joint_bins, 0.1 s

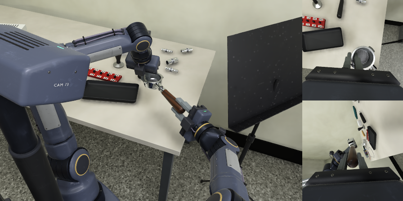R joints -9 26 15 104 84 53 165, 435 113 183, 6 100 -1, -35 2 -94, 29. L joints 33 -1 48 88 -36 84 51, 425 296 189, 29 23 -93, 61 -79 0, 9. Torso joints 287. Base. Camera -17 -347 761, 45 60 -66, 83 -56 4

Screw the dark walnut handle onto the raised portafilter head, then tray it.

128 128 128 128 128 128 128 93 128 128 128 128 128 128 128 0 128 128 128 128
